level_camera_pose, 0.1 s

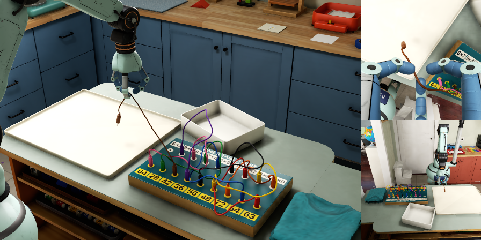R -174 675 1367, 0 100 1, 82 0 -57, 21, tips 0 -19 132, 16 9 132, -16 9 132. Base. Camera 1669, -1 49 87, 100 2 0
R457669592500600501582500443021t500500500i500500500m500500500 B500500500

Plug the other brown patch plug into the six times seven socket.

R454672593500600501582500443020t500501500m502498498
